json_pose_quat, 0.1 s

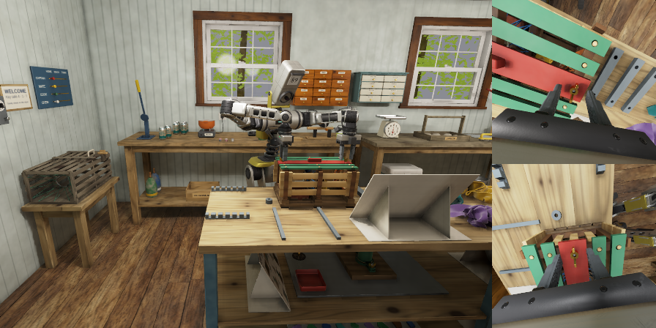R 420 -180 1050, -1 0 -100, -97 26 1, 46. L 536 130 1051, 0 0 -100, 19 98 0, 46. Base. Camera 1565 -887 1403, -88 38 -28, 40 92 1
{"right": {"position": [0.420, -0.180, 1.050], "rotation": [0.001, 0.608, -0.794, -0.002], "gripper": 0.046}, "left": {"position": [0.536, 0.130, 1.051], "rotation": [0.001, -0.097, -0.995, 0.001], "gripper": 0.046}, "base": [0.000, 0.000, 0.000]}

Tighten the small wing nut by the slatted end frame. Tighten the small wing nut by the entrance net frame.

{"right": {"position": [0.419, -0.180, 1.050], "rotation": [0.002, 0.774, -0.633, -0.002]}, "left": {"position": [0.536, 0.129, 1.051], "rotation": [0.001, 0.121, -0.993, 0.001]}}
